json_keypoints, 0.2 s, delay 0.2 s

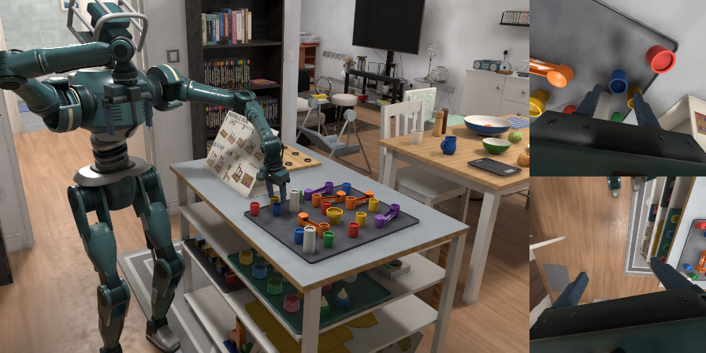R 442 -187 431, 0 0 -100, 0 100 0, 110. L 553 321 80, 0 18 -98, -100 8 1, 56. Base. Camera 1546 -837 779, -63 68 -38, 74 68 1
{"right": {"points": [442.4, -187.3, 551.2, 442.4, -252.2, 431.2, 442.5, -122.2, 431.2]}, "left": {"points": [552.4, 299.2, 198.0, 515.3, 323.8, 80.4, 590.7, 317.5, 79.6]}, "base": [0.0, 0.0, 0.000]}

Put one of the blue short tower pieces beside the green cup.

{"right": {"points": [442.6, -187.2, 551.1, 442.6, -252.1, 431.1, 442.7, -122.1, 431.1]}, "left": {"points": [552.1, 297.9, 157.9, 514.9, 322.6, 40.2, 590.3, 316.2, 39.4]}}
